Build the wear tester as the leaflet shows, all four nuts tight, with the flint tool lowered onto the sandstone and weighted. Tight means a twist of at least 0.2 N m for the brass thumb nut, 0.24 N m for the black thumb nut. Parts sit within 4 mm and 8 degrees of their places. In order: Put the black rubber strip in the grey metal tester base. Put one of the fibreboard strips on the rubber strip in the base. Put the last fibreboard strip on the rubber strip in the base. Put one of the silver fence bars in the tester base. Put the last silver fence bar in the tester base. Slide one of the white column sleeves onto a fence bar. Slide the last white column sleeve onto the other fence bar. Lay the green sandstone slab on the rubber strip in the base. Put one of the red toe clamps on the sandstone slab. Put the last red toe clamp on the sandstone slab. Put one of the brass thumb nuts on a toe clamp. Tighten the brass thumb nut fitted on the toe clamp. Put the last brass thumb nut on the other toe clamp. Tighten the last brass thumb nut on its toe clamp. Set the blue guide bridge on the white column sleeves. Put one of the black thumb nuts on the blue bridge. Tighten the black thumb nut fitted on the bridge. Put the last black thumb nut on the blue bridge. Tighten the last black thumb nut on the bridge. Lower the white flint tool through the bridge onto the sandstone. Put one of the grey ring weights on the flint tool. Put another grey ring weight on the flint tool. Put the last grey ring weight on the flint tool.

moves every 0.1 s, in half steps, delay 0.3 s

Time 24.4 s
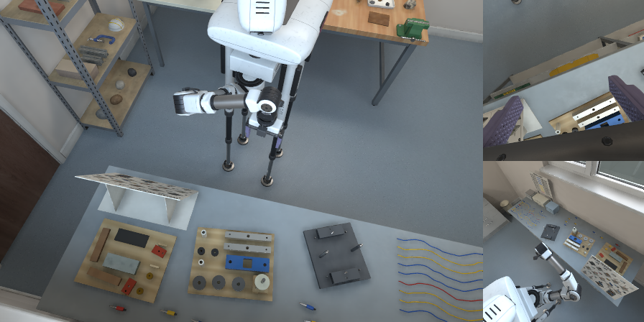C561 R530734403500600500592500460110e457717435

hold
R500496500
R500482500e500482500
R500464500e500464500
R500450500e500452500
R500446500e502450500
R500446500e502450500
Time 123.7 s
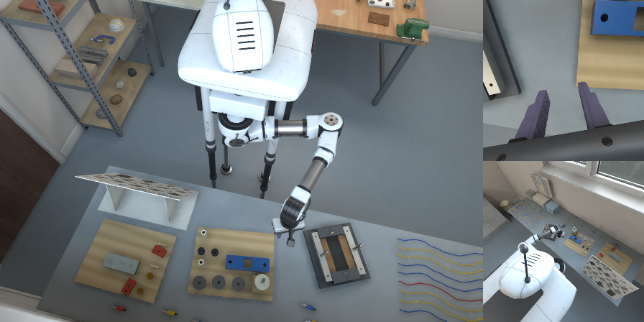C561 R549787327502599489402500482038e594723411

R358512513506500501500e462504378
R360512511506500503500
R362510511506500503500
R360512511506500503500
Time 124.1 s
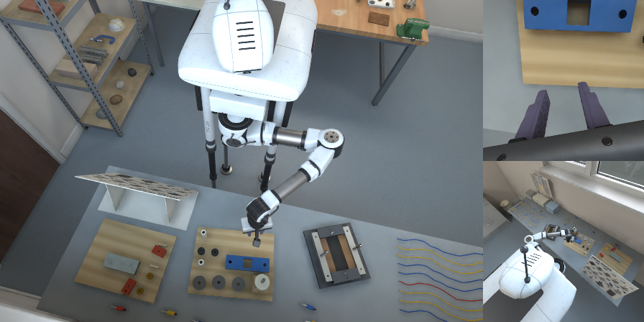C561 R520790329501600493401500483038e590722390

R368512510506500501500
R385510509506500501500
R412506507
R438504506502500502500
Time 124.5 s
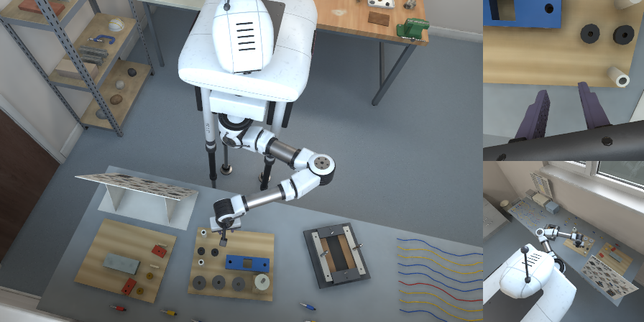C561 R491792332500600498401500483038e576722363

R465502504
R486502502
hold
hold
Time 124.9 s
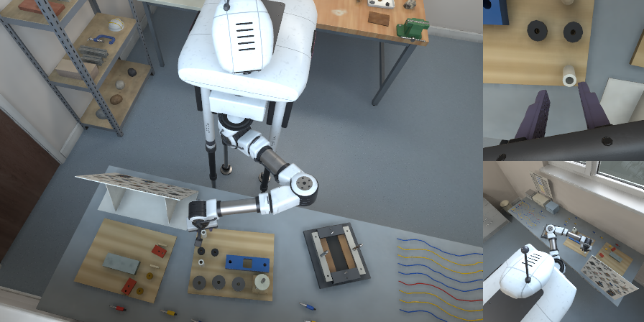C561 R472794334500600501401500483038e561723347

hold
R502524500
R504550503
R504566503500502500500
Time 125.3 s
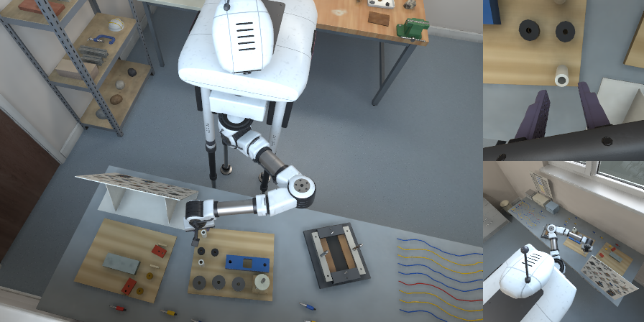C561 R470794334500600501401500483038e559723346

R502566502
R500556502
R500540502
R500522500
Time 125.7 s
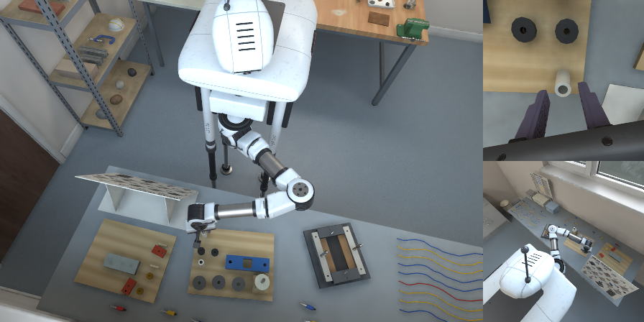C561 R471804334500600501401500484038e559727345

hold
hold
R502498500500500500462
hold
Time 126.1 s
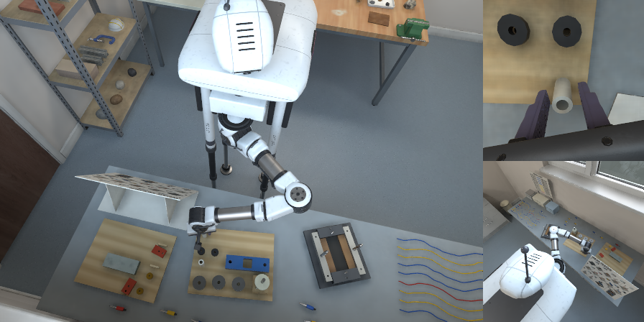C561 R470811334500600501401500484038e559731344

R500500500
hold
hold
hold
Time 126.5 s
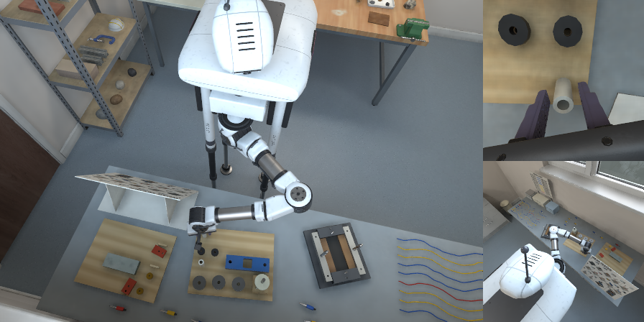C561 R471811334500600501401500484038e559731344

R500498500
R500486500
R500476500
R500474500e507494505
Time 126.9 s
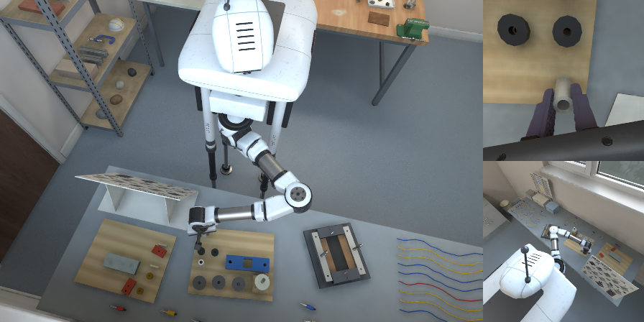C561 R471811334500600501401500484021e559731344

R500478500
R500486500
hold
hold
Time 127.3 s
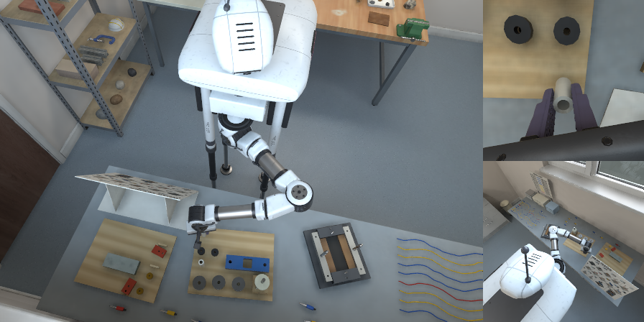C561 R471807335500600501401500484021e559730344

hold
R517484497
R539466494
R577460491
R607466490
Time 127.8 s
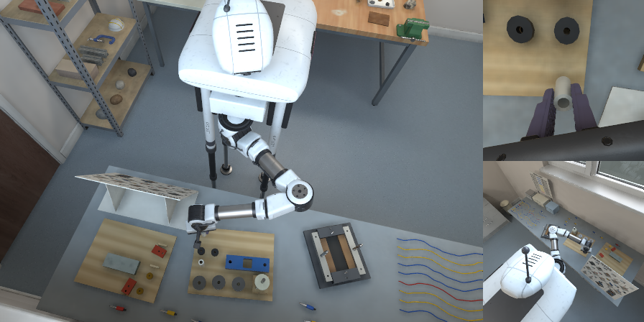C561 R471806334500600501401500484021e559729345

R626472487
R632474486
R632476486
R632478486e558498611
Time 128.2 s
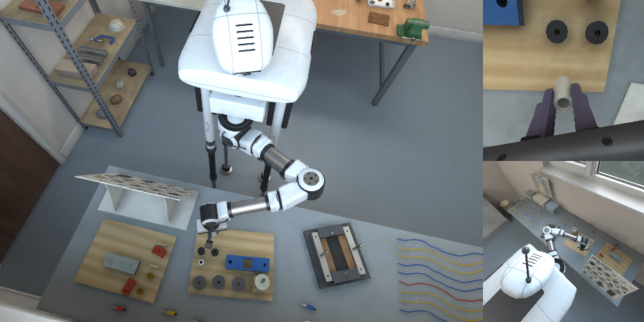C561 R485799333499600500401500484021e571725357

R632480486502498500500
R634480486
R634478486
R634476484
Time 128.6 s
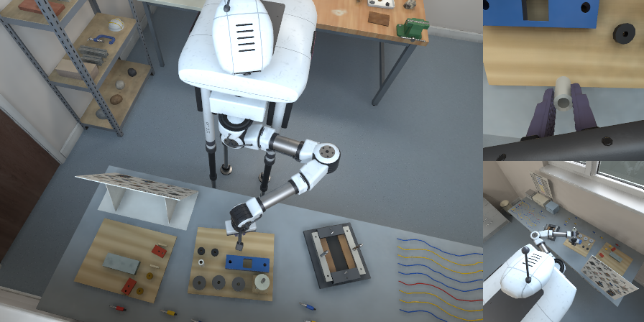C561 R512794329499600500401499484021e586723381

R633478484
R632478486
R632478486
R632478486
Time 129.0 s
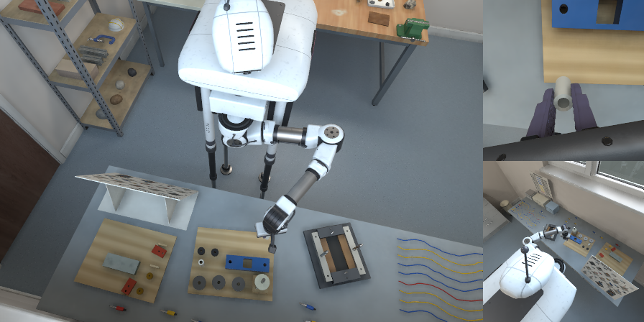C561 R540789326499600501401499483021e592722400

R632478486e503506521
R634478484
R633478484
R633478484
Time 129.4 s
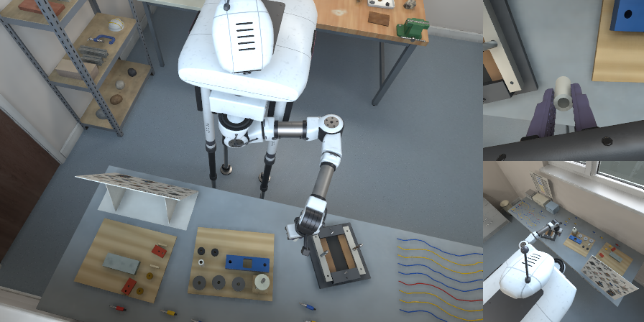C561 R568784323499600501401499483021e593722410

R632476486
R633476484
R624480484
R610484486
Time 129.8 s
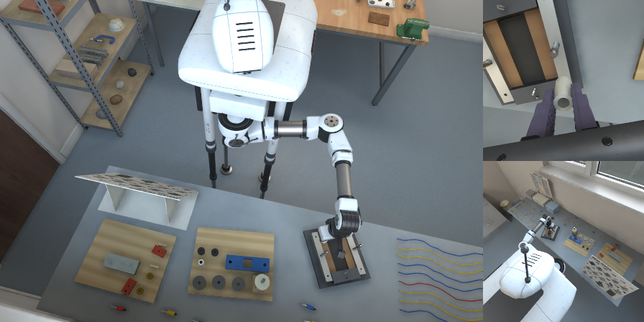C561 R595780320498600501401498483021e594722410

R587490488
R562496492
R534508493
R513516494
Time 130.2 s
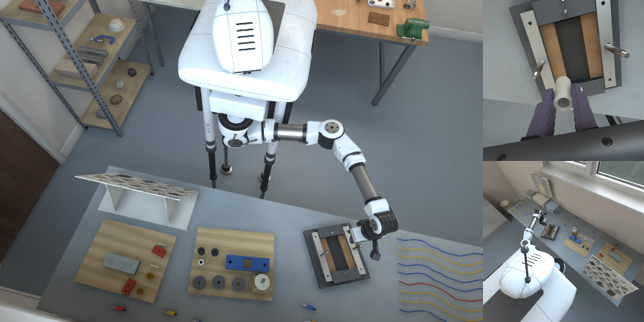C561 R621776317498600501401498483021e593722403

R503514496
hold
hold
hold
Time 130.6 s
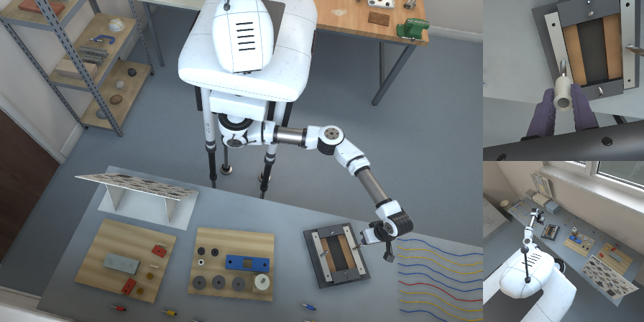C561 R630777316499600501401499483021e592724398

R498502500
R498504502498500500500
R498506502
R500508502
R498512500
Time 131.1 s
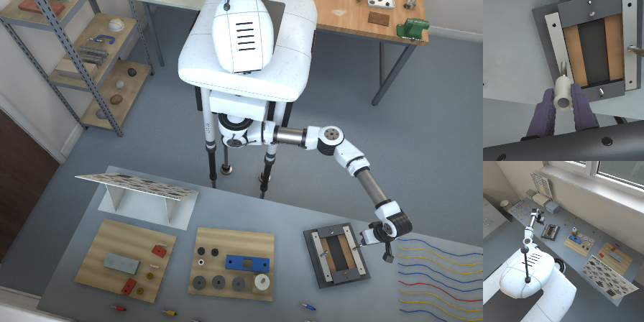C561 R630777316499600501401499483021e592724398

R500514500
R500512500
R500510500
R500512500
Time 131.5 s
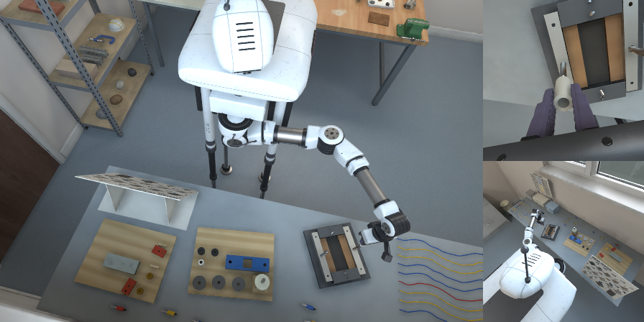C561 R629779316499600500401499483021e593725399

R500512500
R500512500
R500512500
R500512500
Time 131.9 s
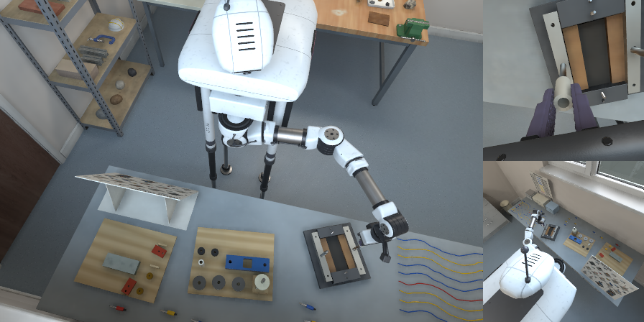C561 R629782316499600500401499483021e593726399

R500512500
R500508500
R500504500
hold
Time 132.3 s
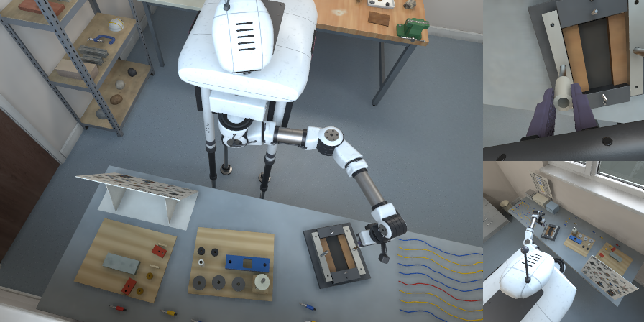C561 R629784316499600500401499483021e593727399

hold
R500516500
R500534500
R500546500
R498548500
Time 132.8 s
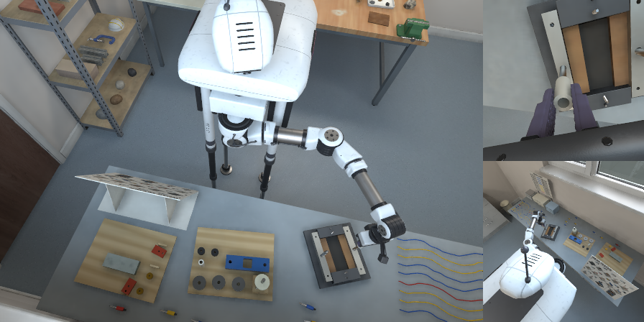C561 R629785316499600500401499483021e593728400

R498548500
R498546500
R498536500
R498524500
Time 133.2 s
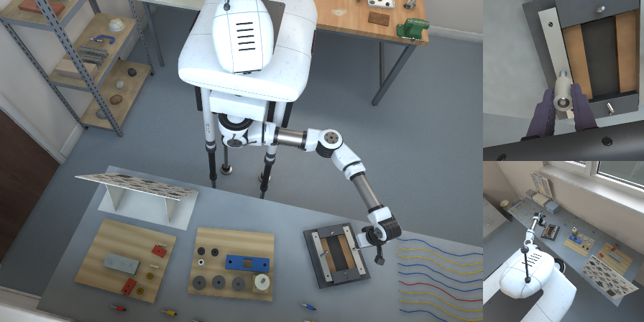C561 R629794316499600500401499483021e593732400

R498516500
R498512500
hold
hold
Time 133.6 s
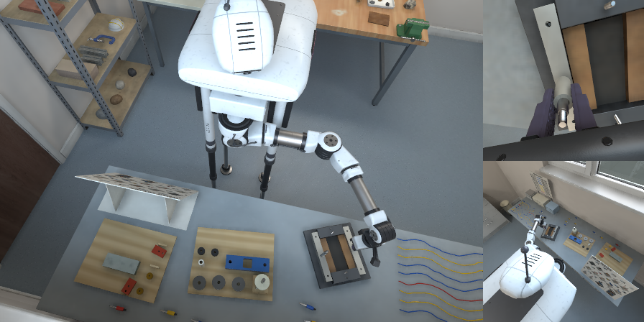C561 R629801316500600500401500483021e594735400

R498502500500500500514
hold
hold
hold
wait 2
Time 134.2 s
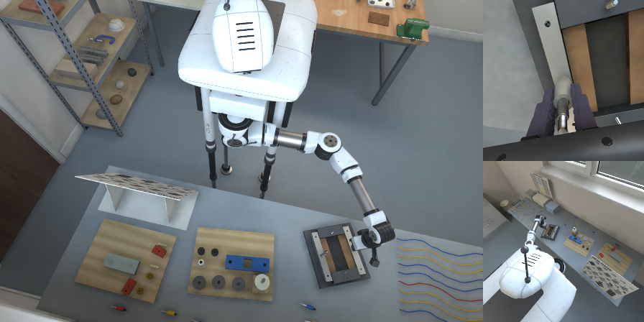C561 R629802316499600500401499483021e594736399

R502496500
R500472500
R498442500
R494410501
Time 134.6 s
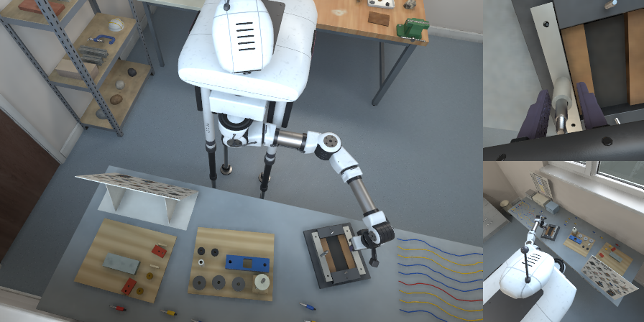C561 R629802316499600500401499483035e594736399

R488394500
R472408497
R454440496502500502504
R426476494
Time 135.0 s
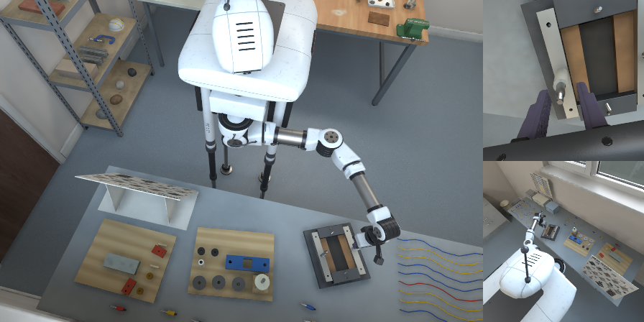C561 R628789316500600500401500483035e593731400

R400500491500500500500e503496519
R378512488e503504517
R368516488
R362516487
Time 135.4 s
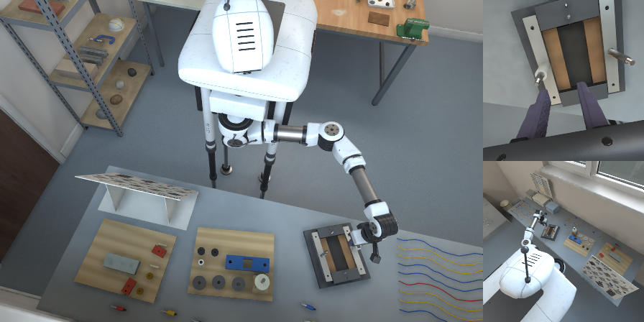C561 R617778315499600500401499483039e593723402

R360516487
R362514487
R362516487
R363516485
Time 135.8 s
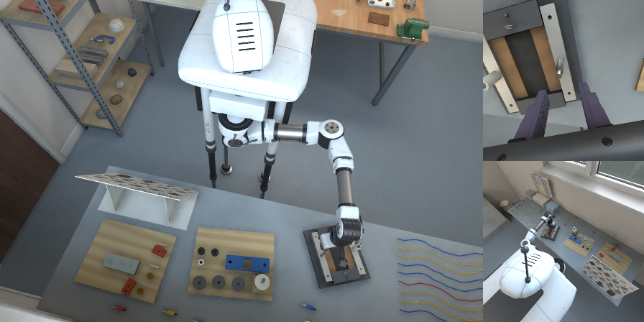C561 R589781313500600500401500483039e593723404

R362516487
R362514487
R362514487
R364514487
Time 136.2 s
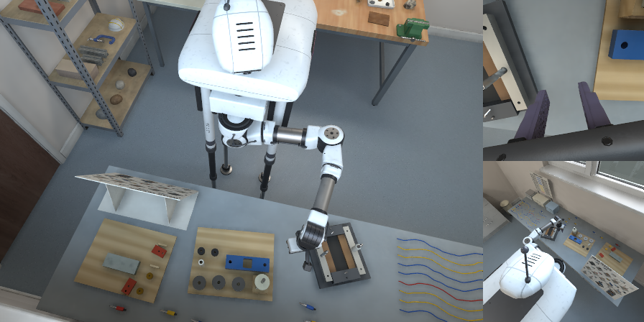C561 R561784310500600500401500483039e592722397

R364516487
R362514487e458506412
R362514487e450510409
R362514487
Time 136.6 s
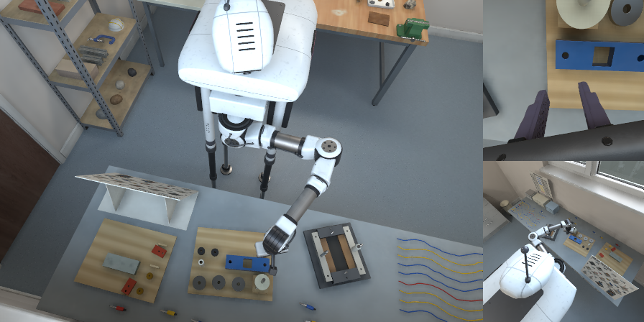C561 R532787308500600500401500483039e587721383

R364514487
R364514487
R366514488
R380512488
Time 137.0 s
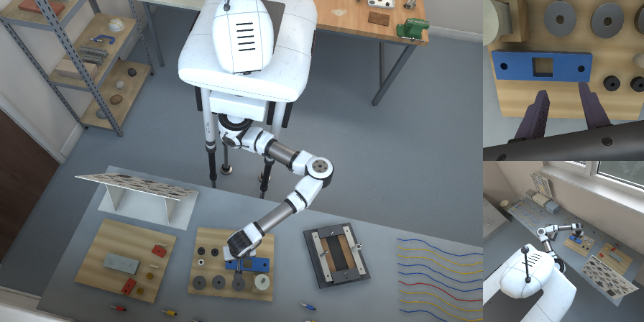C561 R504790306500600501401500483039e577723364

R400510491
R428508494
R452506496
R478502498
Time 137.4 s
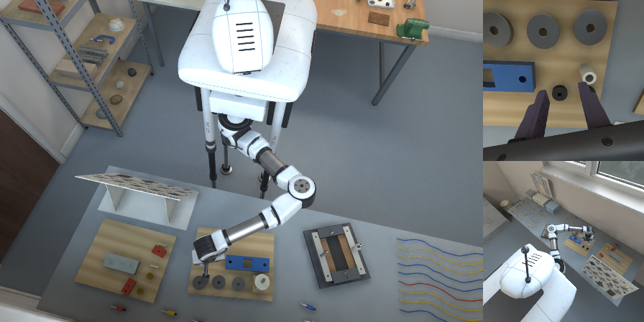C561 R478793303500600501401500483039e560723346

R492500499
hold
hold
R503524505500502500500
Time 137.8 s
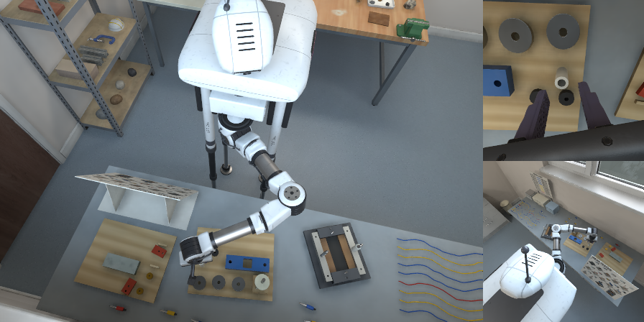C561 R469794303499600501401499483039e551724340

R505550509
R505566509
R503566505
R502556502
R502540500
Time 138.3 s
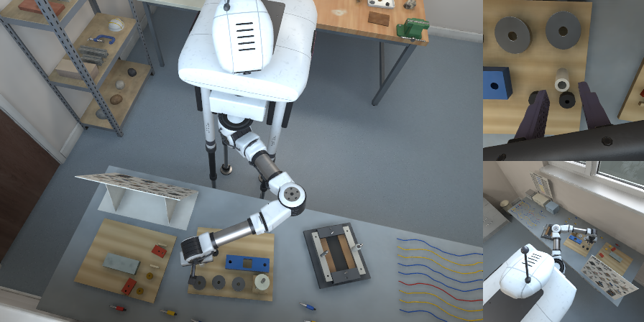C561 R469799304499600501401499484039e552727340

R500520500e498520498
Re502510500
R500500500
R500502500498500500462
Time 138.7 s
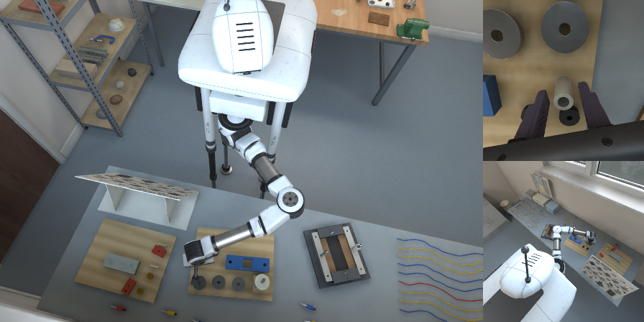C561 R470810304499600501401499484039e552732339

hold
hold
hold
hold
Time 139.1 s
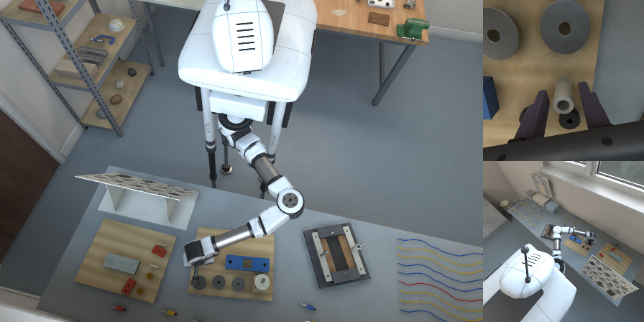C561 R470811304499600500401499484039e552733339

hold
R500496500
R500486500
R500474500
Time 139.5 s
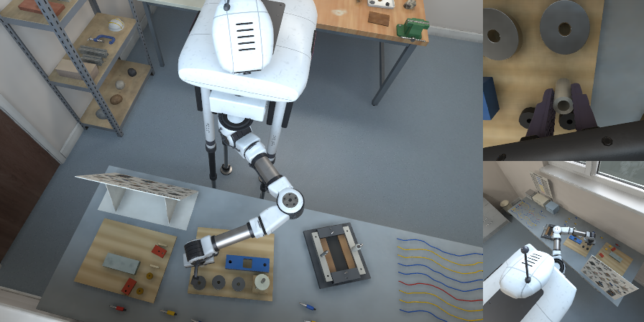C561 R470811304499600500401499484021e552733339

R500472500
R500478500
R500488500
hold
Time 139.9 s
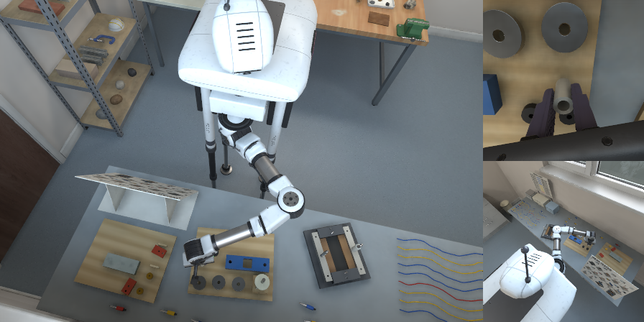C561 R470808304499600500401499484021e552732339

hold
hold
R518486501
R540470503
R574460504
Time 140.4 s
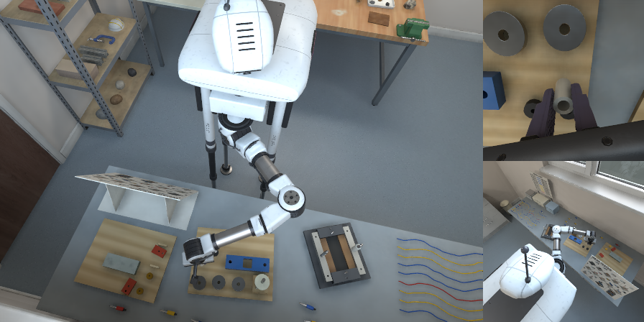C561 R470806304499600500401499484021e552730340

R603460505
R621464506
R627468507
R627472507e573490585
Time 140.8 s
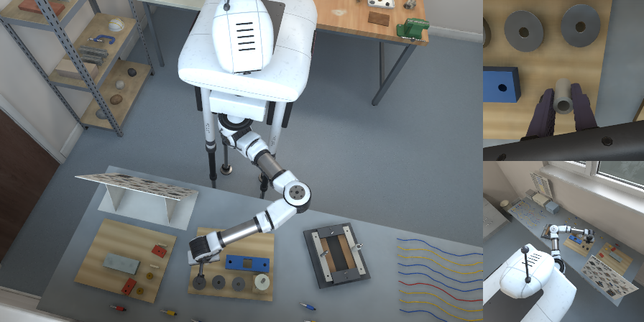C561 R478801304499600500401499484021e559727344

R629474507e565494586
R629474505
R629472505
R629472507
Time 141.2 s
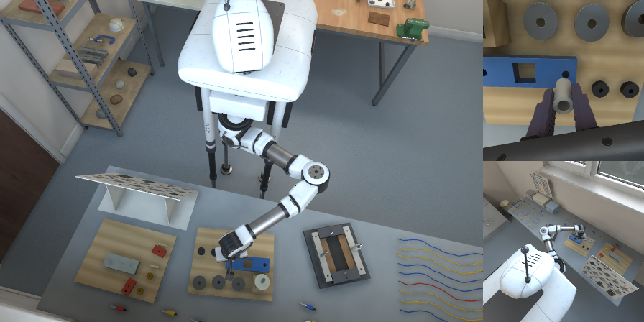C561 R503794306499600499401499484021e575723361

R629474507
R629474505
R627474505
R627474507
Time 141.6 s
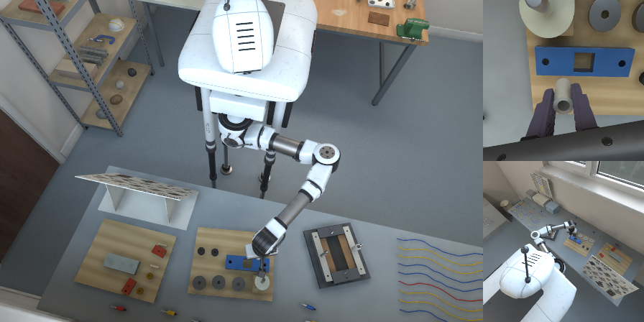C561 R530788307499600499401499484021e586721379

R629474507500498498500
R629474507e510502538
R627474505
R615478505
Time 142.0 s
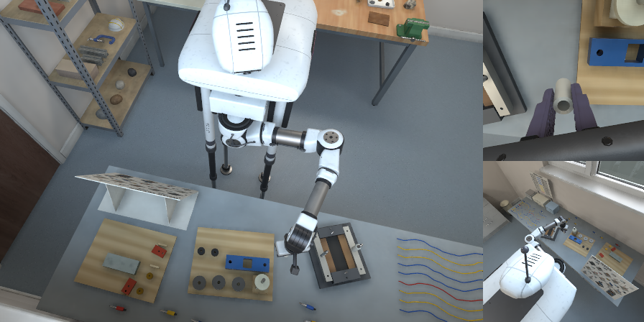C561 R557783308499600499401499484021e590720393

R599482504
R574490504
R552498503
R526508500
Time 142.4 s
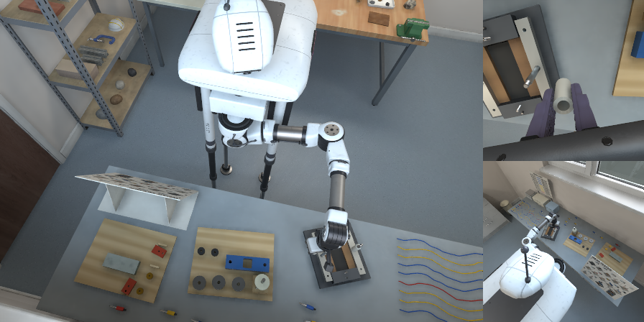C561 R583778309499600499401499483021e592720400

R510514500
R502512500
hold
hold
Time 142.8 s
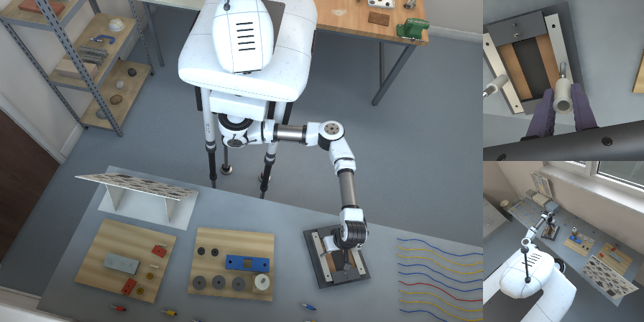C561 R594777310500600499401500483021e592721401

R498500500
hold
hold
hold
R500502502500500502500
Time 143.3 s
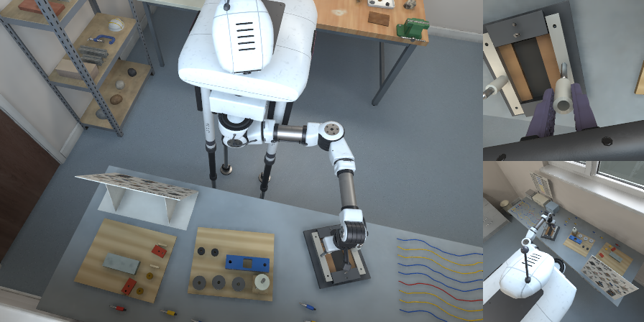C561 R594778310500600499401500483021e592721401

R500506502
R500510500
R500512500
R500512500
R500512500
R500512500
